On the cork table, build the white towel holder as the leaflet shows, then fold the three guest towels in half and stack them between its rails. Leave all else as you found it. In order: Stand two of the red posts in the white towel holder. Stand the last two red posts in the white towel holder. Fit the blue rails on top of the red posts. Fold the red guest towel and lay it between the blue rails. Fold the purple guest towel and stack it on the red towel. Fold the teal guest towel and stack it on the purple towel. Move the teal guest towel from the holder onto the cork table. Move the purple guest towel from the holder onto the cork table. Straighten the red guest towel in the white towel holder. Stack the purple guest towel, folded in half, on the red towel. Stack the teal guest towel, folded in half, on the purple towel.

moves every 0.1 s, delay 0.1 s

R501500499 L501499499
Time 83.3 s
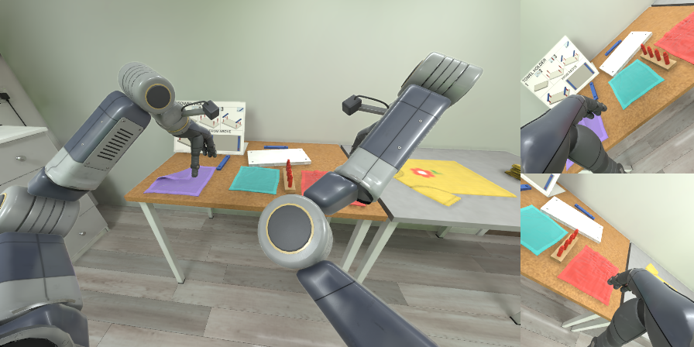C532 R566557350500600500519500598096t515488623i521606624m504606625r487607622l472604602e512550290 L459560362500600500481500402096t515512623i521394624m504394625r487393622l472396602e400556304 E510532

R501497499 L501497499
R501492498e501493501 L501492499e501493501
R501485498e500485500 L501484498e500485500
R501479498e501480500 L501478498e501480501
R501475498e503479501 L500475498e502479501
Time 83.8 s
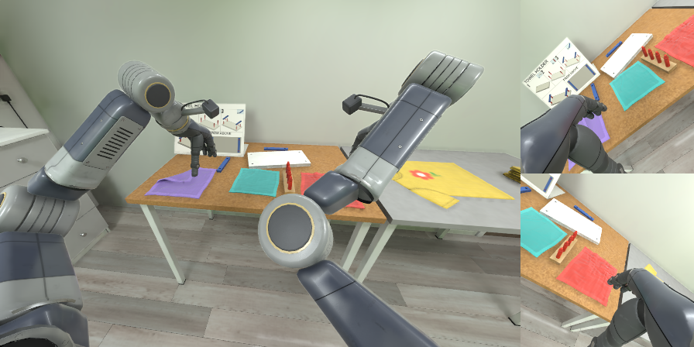C532 R566557350500600500519500598096t515488623i521606624m504606625r487607622l472604602e512551290 L459560362500600500481500402096t515512623i521394624m504394625r487393622l472396602e400556304 E510532

R501478499e502481501 L501478499e502481501
R501482499e501483501 L501481499e501482501
R501482499e500482501 L501481499e500482501
R501479499e500480501 L501479499e500480501
R500478499e500479500 L501478498e501479501
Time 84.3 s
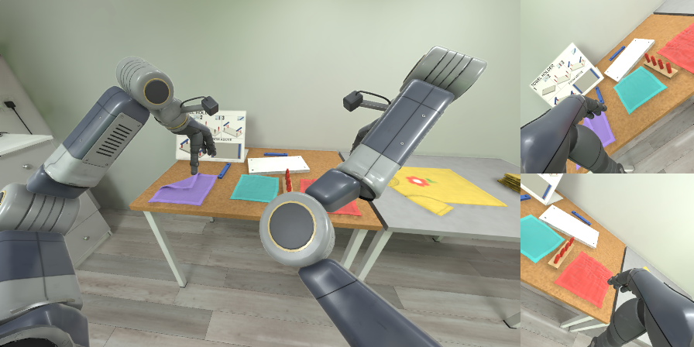C532 R566556350500600500519500598096t515488623i521606624m504606625r487607622l472604602e513551290 L459558362500600500481500402096t515512623i521394624m504394625r487393622l472396602e400556304 E510532

R501479498e501479500 L501478498e501479501
R501481498e501482501 L501481499e500481500
R501481499e501482501 L501481499e500481501
R501482499e500481501 L501481499e500482501
R501486499e499483500 L501485498e499484500
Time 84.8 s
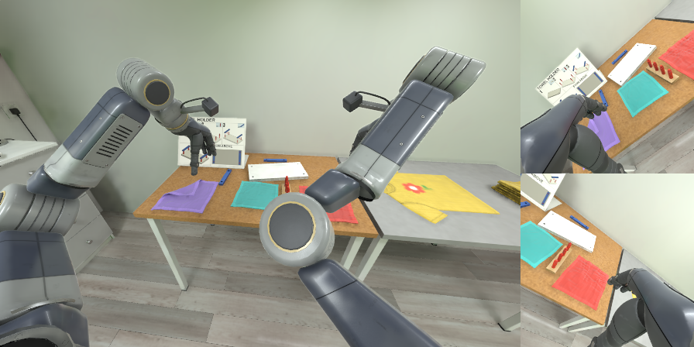C532 R566556350500600500519500598096t515488623i521606624m504606625r487607622l472604602e513551291 L459559362500600500481500402096t515512623i521394624m504394625r487393622l472396602e400556304 E510532

R501492498 L501492498
hold
hold
hold
hold
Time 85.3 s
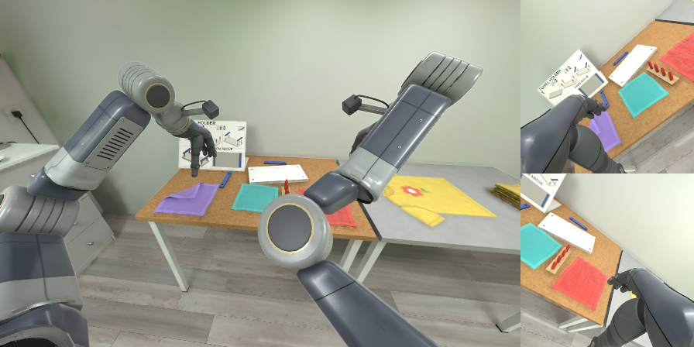C532 R566557350500600500519500598096t515488623i521606624m504606625r487607622l472604602e512550290 L459560362500600500481500402096t515512623i521394624m504394625r487393622l472396602e400555304 E510532

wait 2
R502498498500501499500
R504496498501502498500
R506494497501503497500
R509491496501504496500e504505504
R510488495502506494500e506508506
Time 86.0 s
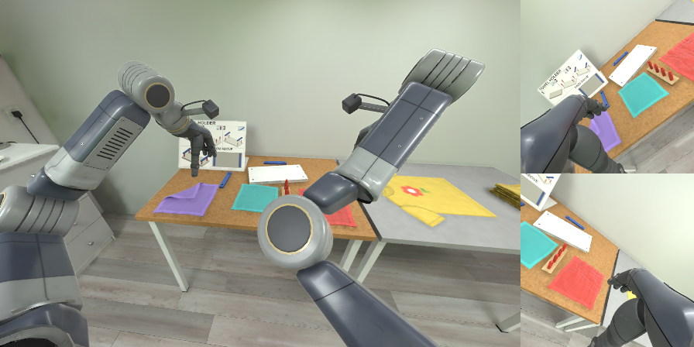C532 R567556349503600500521499598096t515488623i521606624m504606625r487607622l472604602e512550290 L459560362500600500481500402096t515512623i521394624m504394625r487393622l472396602e400555304 E510532

R511486494502507493500e505508505
R512484493502508492500e506508505
R512481492503509491500e506509505
R512479490503510489500e506510505
R511477489503511488500e508511506
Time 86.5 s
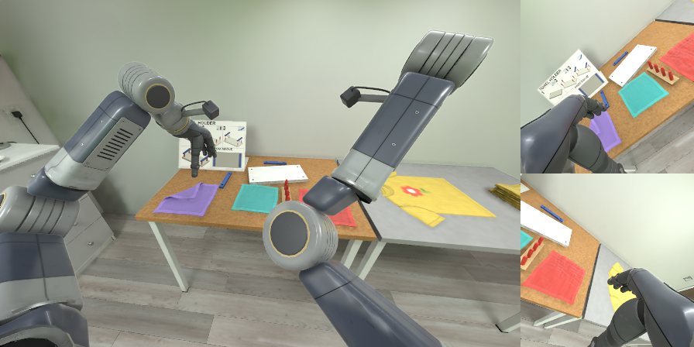C532 R573548347517598503534491594096t515488623i521606624m504606625r487607622l472604602e515555293 L459560362500600500481500402096t515512623i521394624m504394625r487393622l472396602e400556304 E510532

R509475489504511487500e510513507
R508473489506512486500e509513506
R506472488507512486500e512514507
R504471488508511485500e515515508
R504471491510510485500e520514510
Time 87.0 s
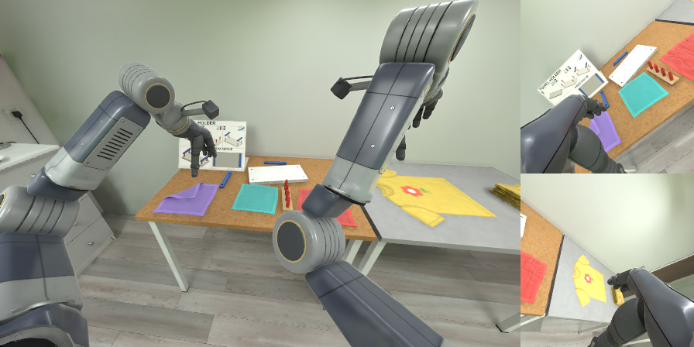C532 R579533341542590505549472583096t515488623i521606624m504606625r487607622l472604602e520562296 L459560362500600500481500402096t515512623i521394624m504394625r487393622l472396602e400555304 E510532

R505472495511507485500e528516511
R508473500512503484500e540518513
R511477507513497484500e548519512
R513484512511492486500e555518509
R512490514508489487500e556515505
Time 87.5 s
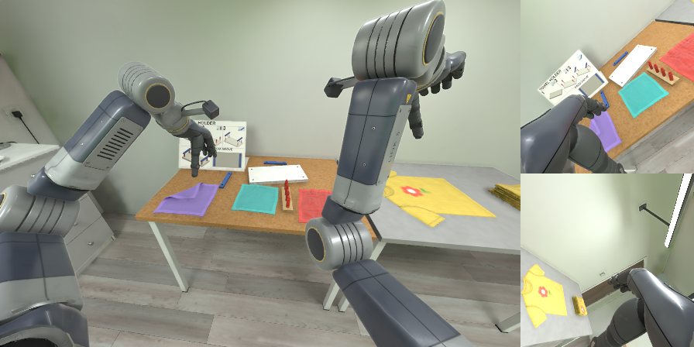C532 R583518342568571518543441569096t515488623i521606624m504606625r487607622l472604602e538571302 L459560362500600500481500402096t515512623i521394624m504394625r487393622l472396602e400555304 E510532

R510495514505487488500e554513500
R507501514502486489500e554512495
R504507513499485490500e556513490
R501516513497484490500e555514485
R500523512495484491500e551514481
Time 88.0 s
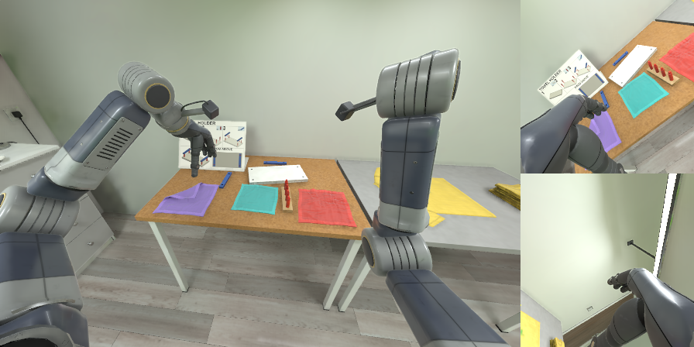C532 R587516351575553540511431571096t515488623i521606624m504606625r487607622l472604602e568578301 L459560362500600500481500402096t515512623i521394624m504394625r487393622l472396602e400556304 E510532

R499532510492484493500e549513477
R497539507489484496500e545511475
R496545504487484498500e542510472
R496550500486484501500e537510470
R496553495484485504500e534509469
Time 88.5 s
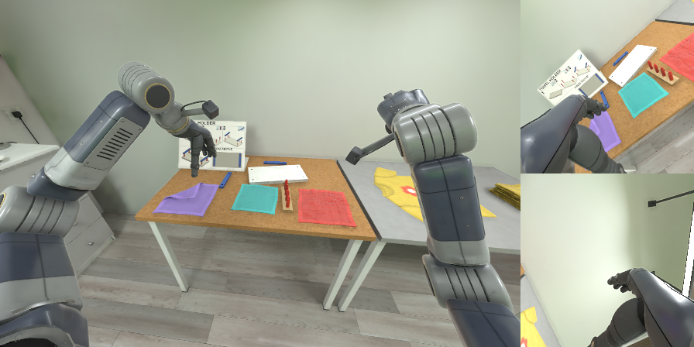C532 R585535357568552552481444581096t515488623i521606624m504606625r487607622l472604602e594585288 L459560362500600500481500402096t515512623i521394624m504394625r487393622l472396602e400556304 E510532

R495555490483487506500e530507469
R495554485483489508500e526506469
R495553481483490511500e522507469
R494550478483491512500e520503470
R493546475483493512500e517503472
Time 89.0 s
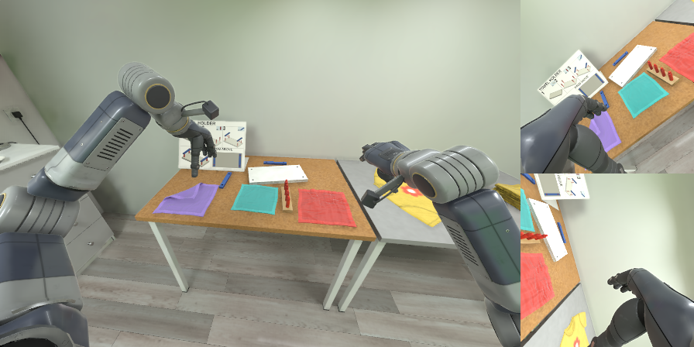C532 R582566351548575546466467588096t515488623i521606624m504606625r487607622l472604602e610590270 L459560362500600500481500402096t515512623i521394624m504394625r487393622l472396602e399556304 E510532

R493542473483494512500e514503474
R492537472484495513500e512503475
R492532472485497513500e510503477
R492528473486497512500e508502479
R492524474487498511500e507501481
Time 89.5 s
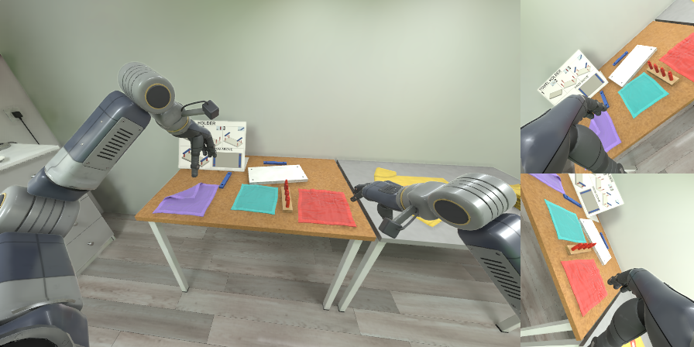C532 R577589336524594525462486592096t515488623i521606624m504606625r487607622l472604602e617591255 L459560362500600500481500402096t515512623i521394624m504394625r487393622l472396602e399556304 E510532

R492519476489498510500e505501484
R493515478490498509500e504501486
R494512481492499508500e503500488
R495509485494500506500e502500490
R496506488495500505500e501500493
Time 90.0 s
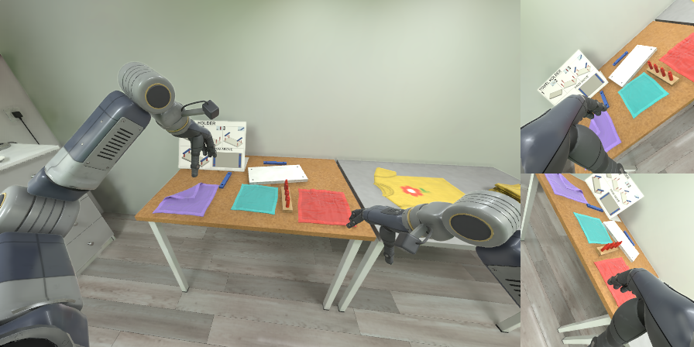C532 R572600323505600506461497592096t515488623i521606624m504606625r487607622l472604602e620592246 L459560362500600500481500402096t515512623i521394624m504394625r487393622l472396602e400556304 E510532

R497504491496499503500e501500496
R498502495e501500499
R499500498499500501500
hold
hold
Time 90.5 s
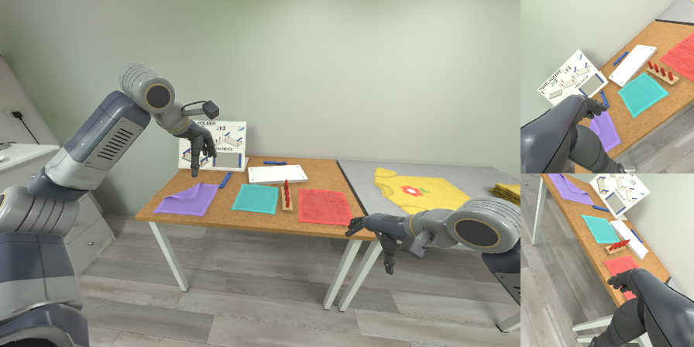C532 R570602320500600500460500592096t515488623i521606624m504606625r487607622l472604602e621592243 L459560362500600500481500402096t515512623i521394624m504394625r487393622l472396602e400556304 E510532

hold
hold
hold
R500499498
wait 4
Li501500500r500511501l500502501
Li502500500m501500500r500542494l502524507
Li502500500m502500500r502563467l506554496
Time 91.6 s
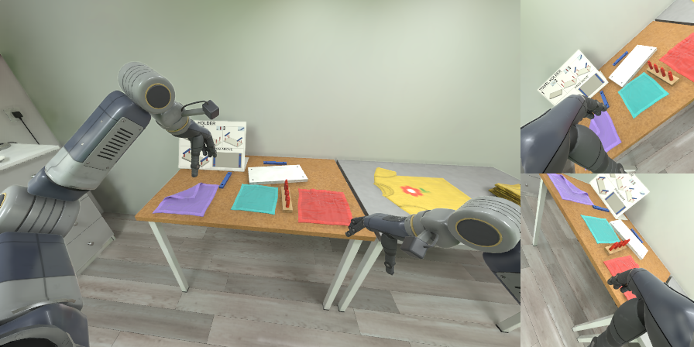C532 R570602319500600500460500592096t515488623i521606624m504606625r487607622l472604602e621592243 L459560362500600500481500402096t515512623i521394624m504394625r488396622l472396603e400556304 E510532

Lr503550448l507561468
Lr502523457l505538455
Ll501510466
Ll500499484
Lr500500498
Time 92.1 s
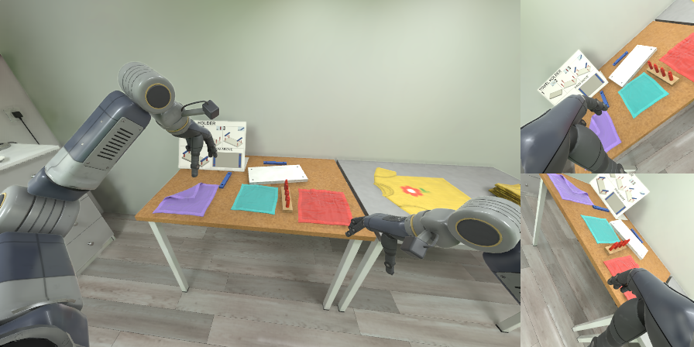C532 R570602319500600500460500592096t515488623i521606624m504606625r487607622l472604602e621592243 L459560362500600500481500402096t515512623i523394624m506394625r490461571l479462566e400556304 E510532

Lr500499496l501500496
Ri501500500r500489501l500498501
Ri502500500m501500500r500458494l502476507 Lr500500498
Ri502500500m502500500r502437467l506446496 Lr500500499
Rm502500500r503450448l507439468
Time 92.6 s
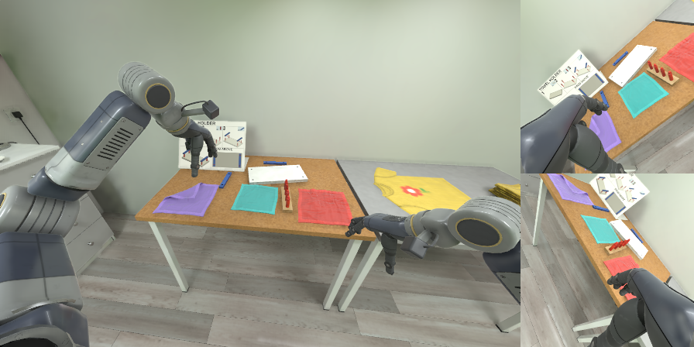C532 R570602319500600500460500592096t515488623i522605624m504606625r487590622l472597606e621592243 L459560362500600500481500402096t515512623i523394624m506394625r490460567l479461559e400556304 E510532

Rr502477457l505462455
Rl501489465
Rl500500486
Rr500500498l501500497
Rr500500498l501500498 E495510
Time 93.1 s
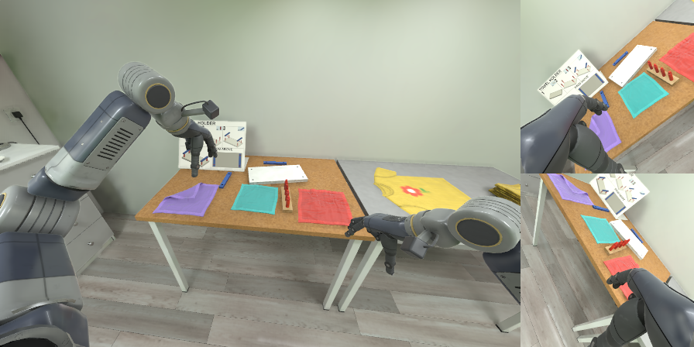C532 R570602319500600500460500592096t515488623i523606624m506606625r490539570l478538563e621592243 L459560362500600500481500402096t515512623i523394624m506394625r490460566l479461559e400556304 E510532

Rr500500498 E482533
Rr500500498 E468560
Rl500500499 E461574
E466565
Rr500501499l500501499 E479541
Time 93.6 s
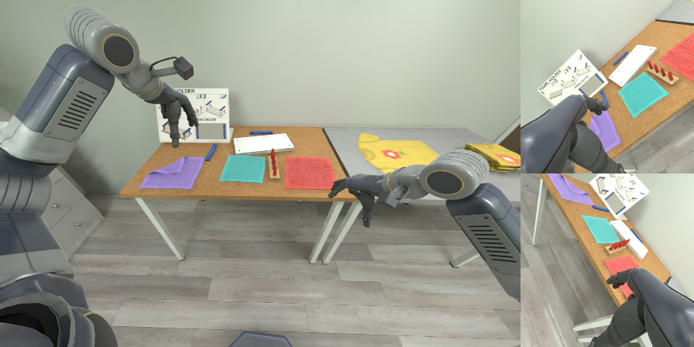C543 R560598328500600500451500587096t515488623i523606624m506606625r490539568l479538561e618588258 L445556359500600500492500400096t515512623i523394624m506394625r490460566l479461559e392551295 E504543

hold
Rr500501499
hold
hold
hold
hold
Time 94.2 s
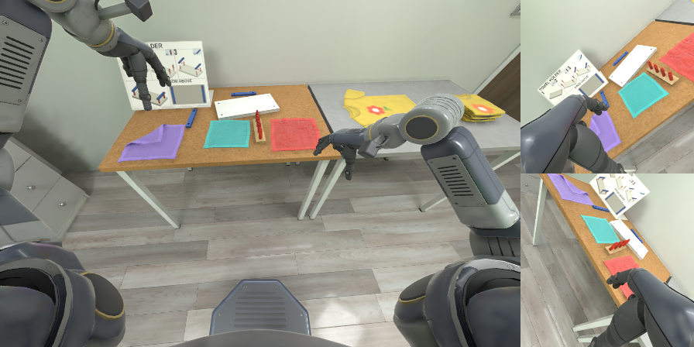C552 R553595335500600500445500583096t515488623i523606624m506606625r490540567l479539560e616585269 L435553357500600500499500400096t515512623i523394624m506394625r490460566l479461559e387548289 E500552

Le502502503
Le504510507
Le508515512
Le508513511
hold
hold
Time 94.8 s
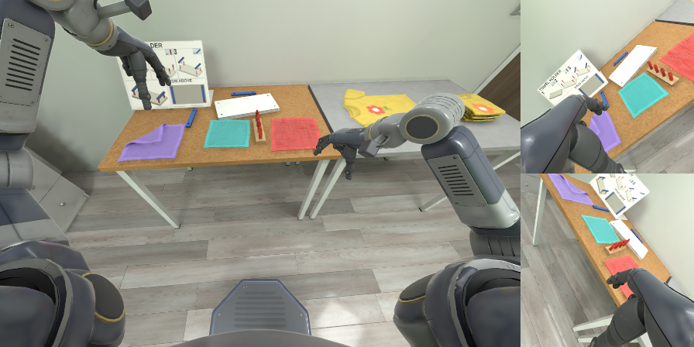C552 R553595335500600500445500583096t515488623i523606624m506606625r490540567l479539560e616585269 L435552357500600500499500400096t515512623i523394624m506394625r490460566l479461559e390553293 E500552

hold
B501500500
B505498502
B512496505
B520494508
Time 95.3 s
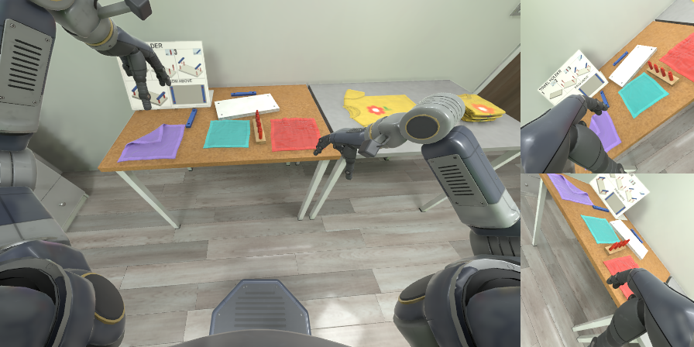C552 R553594335500600500445500583096t515488623i523606624m506606625r490540567l479539560e616585269 L435552357500600500499500400096t515512623i523394624m506394625r490460566l479461559e390553294 E500552

R501501502500500500500 B527491511
B533489513
B539488516
B544487518
B548485520
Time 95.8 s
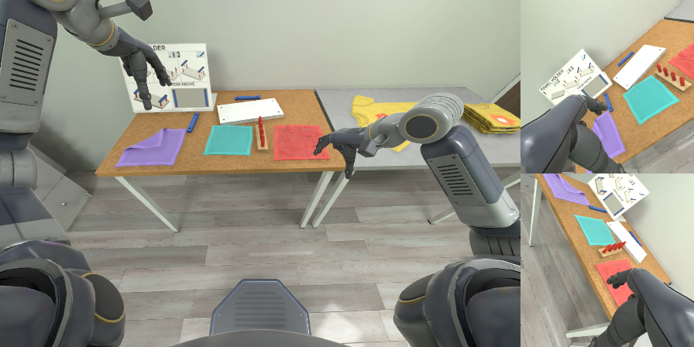C552 R553595335500600500445500583096t515488623i523606624m506606625r490540567l479539560e616585269 L435552357500600500499500400096t515512623i523394624m506394625r490460566l479461559e390553294 E500552

B551484521
B554483522
B557482523
B558482523
B558482523
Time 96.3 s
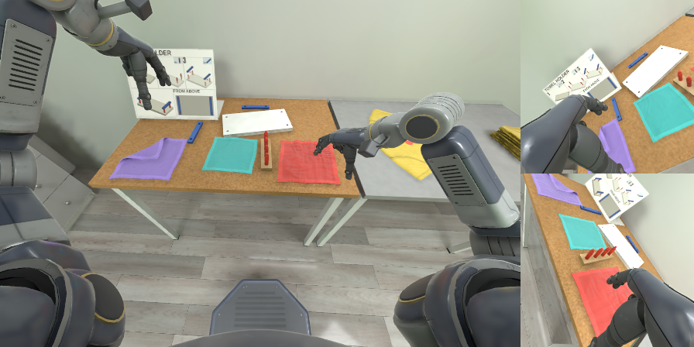C552 R553595335500600500445500583096t515488623i523606624m506606625r490540567l479539560e616585269 L435552357500600500499500400096t515512623i523394624m506394625r490460566l479461559e390553293 E500552

B557483523
B555483523
B553483522
B549484520
B545486518
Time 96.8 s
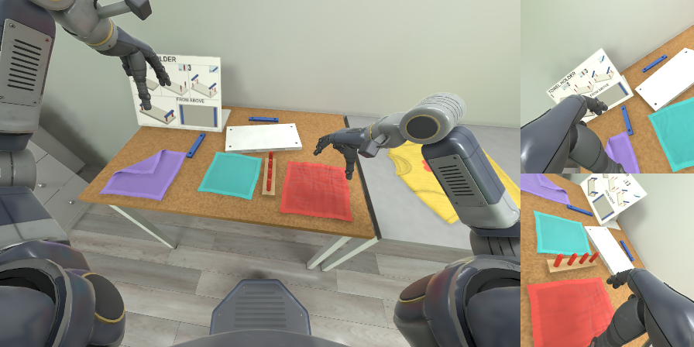C552 R553595334500600500445500583096t515488623i523606624m506606625r490540567l479539560e616585268 L435552356500600500499500400096t515512623i523394624m506394625r490460566l479461559e390553293 E500552

B540488516
B535489514
B529491512
B522493509
B515495506
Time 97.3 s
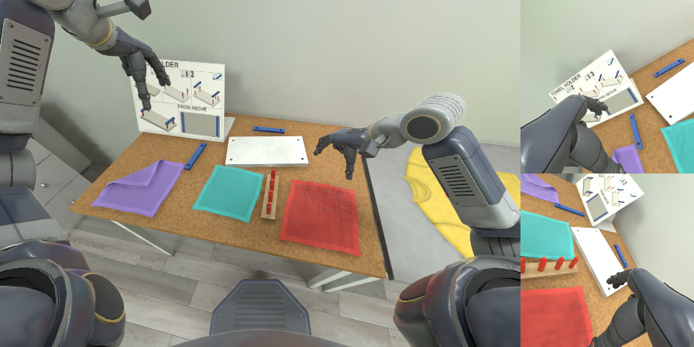C552 R553595334500600500445500583096t515488623i523606624m506606625r490540567l479539560e616585268 L435552356500600500499500400096t515512623i523394624m506394625r490460566l479461559e390553292 E500552

B508497503
hold
hold
hold
hold
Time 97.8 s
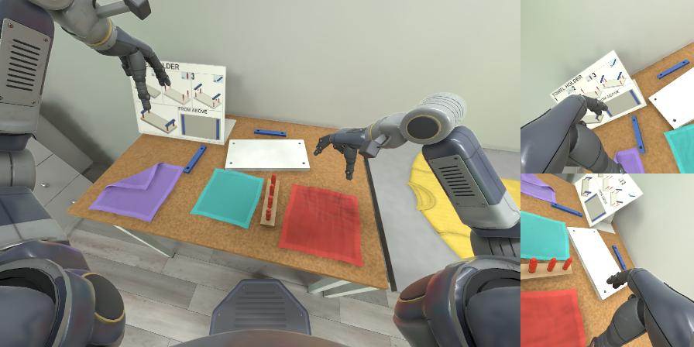C552 R553594334500600500445500583096t515488623i523606624m506606625r490540567l479539560e616585268 L435552356500600500499500400096t515512623i523394624m506394625r490460566l479461559e390553293 E500552

hold
hold
hold
hold
R493503500t500504501i500493501m500496500 L505506495500503500500t500496501i501507501m500504500e496502496
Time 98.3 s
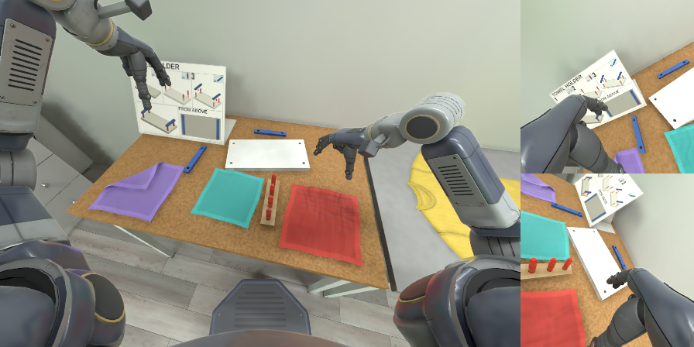C552 R553595335500600500445500583096t515488623i523606624m506606625r490540567l479539560e616585269 L435552357500600500499500400096t515512623i523394624m506394625r490460566l479461559e390553293 E500552

R484507503t500512501i500485501m500488500 L511514491500507500500t500488501i501515501m500512500e492504491
R474512506501500500500i501486501m500488500 L517524486501510500500i500514501m500512500e492513491
R467516508t500513500i501489500m500488500 L521531482501513499500t500487500i500511500m500512500
R462517509501500501500t500512500i500489500m500488500 L524533480501515499500t500488500i500511500m500512500
R460518509502500501500t500513500i500489500m500488500 L526535479500516499500t500487500i500511500m500512500
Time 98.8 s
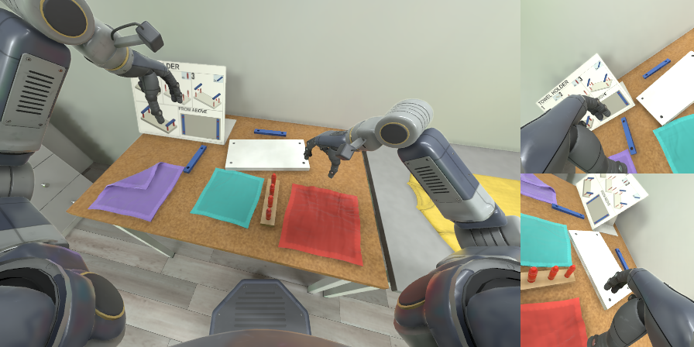C552 R542599338500600500445500583076t515501624i524589626m506593625r490540567l479539560e612586275 L442562351500600501484501401076t515499624i524411626m506407625r490460566l479461559e387559290 E500552

R459519509502500501500t500513500i500489500m500488500 L527536478500516500500t500487500i500511500m500512500
R460519509t500511500i500488500m500488500e479505523 L527536478501516500500t500489500i500512500m500512500e501530493
R462518508502501501500t500510500i500489500m500488500e479503521 L526536479501516499500t500490500i500511500m500512500e501530491
R466516507t500509500i500494500m500493500 L526536479500517499500t500491500i500506500m500507500e504531492
R473512505t500502500i500497500m500495500 L527536478500517499500t500498500i500503500m500505500e507533493
